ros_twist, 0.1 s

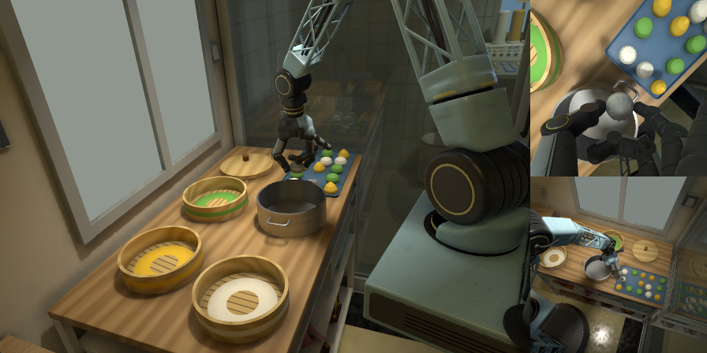R 594 -240 148, 7 -10 -99, -61 -79 3, 45, tips 0 -33 176, 30 129 153, 0 36 179, -30 -25 119. Camera 11 672 654, 55 -70 -45, -81 -58 -8

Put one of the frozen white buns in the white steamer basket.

twist: {linear: {x: -0.037, y: 0.235, z: 0.003}, angular: {x: 0.00, y: 0.01, z: 0.06}}
gripper: {position: 0.030}
thumb: {thumb_x: 0.000, thumb_y: 0.000, thumb_z: 0.000}
index: {index_x: 0.000, index_y: 0.000, index_z: 0.000}
middle: {middle_x: 0.000, middle_y: 0.000, middle_z: 0.000}
ring: {ring_x: 0.000, ring_y: 0.000, ring_z: 0.000}
